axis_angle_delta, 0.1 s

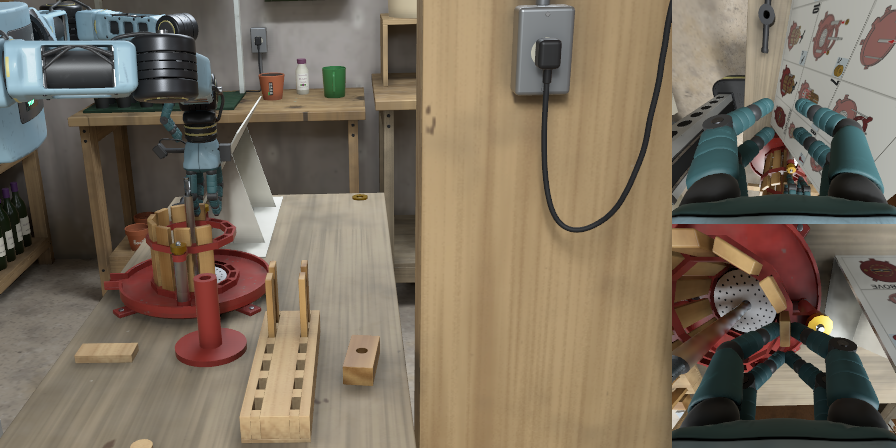R 391 72 143, 0 2 -100, 20 98 2, 5, tips 19 -9 131, 19 12 131, -19 6 131, -19 -5 131. L 361 339 231, 0 0 -100, 100 -1 0, 21, tips 18 19 131, 19 -18 131, -19 -19 131, -19 19 131. Base. Camera 387 -1365 596, 16 93 -33, 98 -18 -3

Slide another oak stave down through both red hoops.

right position: 0.0 0.0 -0.1; rotation: -0.45 -0.89 -0.11 0.1; gripper: 0.8; thumb: 0.0 -0.3 0.0; index: 0.0 0.3 0.0; middle: 0.0 0.3 0.0; ring: 0.0 -0.3 0.0
left position: 0.0 0.0 0.0; rotation: 0.95 0.31 -0.02 0.1; gripper: 2.2; thumb: 0.0 0.0 0.0; index: 0.0 0.0 0.0; middle: 0.0 0.0 0.0; ring: 0.0 0.1 0.0
base: 0.0 0.0 0.0
